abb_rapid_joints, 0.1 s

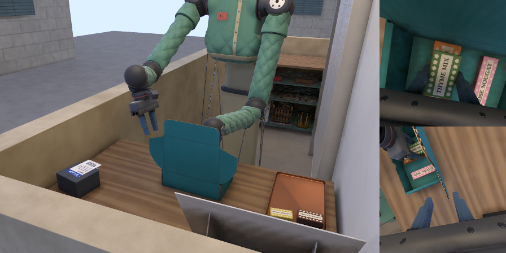R joints 49 7 -39 69 47 -94 -51, 928 38 234, 1 31 -95, 100 -5 0, 40. L joints 20 0 0 82 -2 -87 6, 849 244 37, 26 3 -97, 10 -99 0, 51. Torso joints 944. Base. Camera 1795 709 709, -80 -46 -39, -51 86 2
T_ROB_R: MoveAbsJ [48.7,6.7,-38.8,68.9,47.4,-93.9,-50.8], vmax, fine, tool0;
T_ROB_R: g_MoveTo 40.1;
T_ROB_L: MoveAbsJ [19.8,-0.2,-0.4,82.4,-1.7,-86.6,6.0], vmax, fine, tool0;
T_ROB_L: g_MoveTo 50.8;
Set_torso [943.9];
Set_base [0.0,0.0,0.0];

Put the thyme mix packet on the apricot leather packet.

T_ROB_L: MoveAbsJ [19.8,-0.2,-0.3,82.1,-1.7,-86.3,6.0], vmax, fine, tool0;
T_ROB_L: g_MoveTo 39.9;
